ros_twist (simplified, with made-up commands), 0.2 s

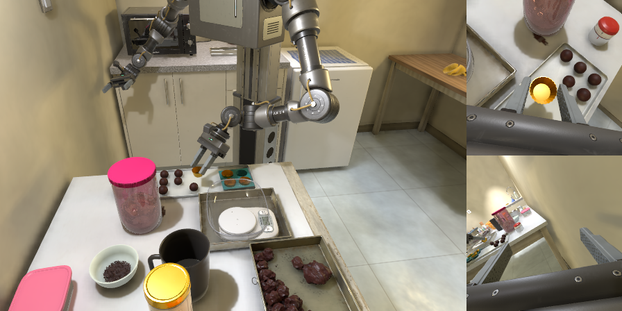R 317 -545 155, 82 57 -7, 54 -81 -23, 110. L 444 185 91, 68 -11 -72, -15 -99 1, 44. Base. Camera 1024 855 711, -63 -55 -54, -66 75 1

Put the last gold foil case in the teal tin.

right_twist: {linear: {x: 0.000, y: 0.000, z: 0.000}, angular: {x: 0.00, y: 0.00, z: 0.00}}
right_gripper: {position: 0.110}
left_twist: {linear: {x: -0.197, y: 0.093, z: -0.014}, angular: {x: 0.00, y: 0.00, z: -0.02}}
left_gripper: {position: 0.043}
cmd_vel: {linear: {x: 0.000, y: 0.000}, angular: {z: 0.00}}
